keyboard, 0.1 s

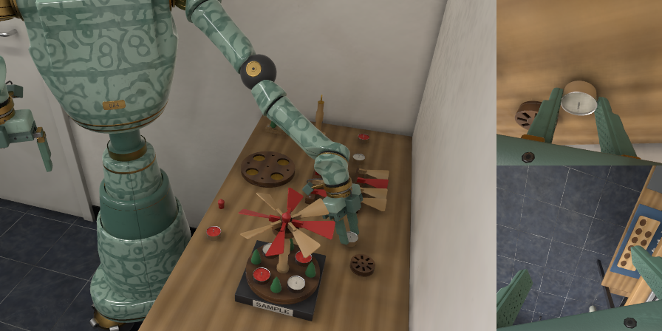R -472 532 726, 0 100 0, 97 0 22, 110. L 257 804 810, 27 92 -27, 70 0 71, 37. Base. Camera 1631, 0 59 81, 100 0 0

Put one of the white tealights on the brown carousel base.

L> a1 r4 w2 q1 x3
